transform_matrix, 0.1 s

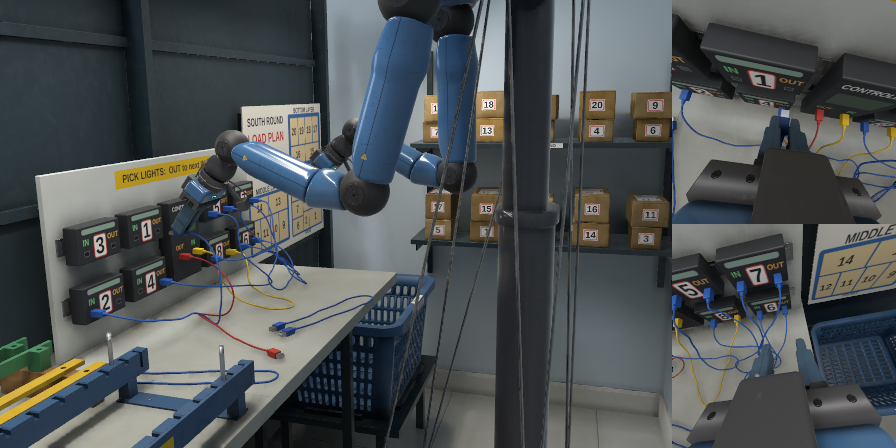R 505 -304 248, 70 0 -71, -1 -100 0, 34. L 619 155 224, 62 0 -78, 0 -100 0, 15. Base. Camera -189 1410 495, 33 -93 -19, -94 -33 -3
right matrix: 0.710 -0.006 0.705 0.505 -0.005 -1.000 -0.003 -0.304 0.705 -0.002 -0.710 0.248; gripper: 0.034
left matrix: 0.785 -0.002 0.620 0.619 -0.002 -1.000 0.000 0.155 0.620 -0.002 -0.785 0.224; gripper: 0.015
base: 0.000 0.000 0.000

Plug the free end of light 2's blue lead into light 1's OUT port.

right matrix: 0.709 -0.006 0.705 0.504 -0.005 -1.000 -0.003 -0.304 0.705 -0.002 -0.709 0.248
left matrix: 0.785 -0.003 0.620 0.627 -0.001 -1.000 -0.004 0.155 0.620 0.003 -0.785 0.225; gripper: 0.000
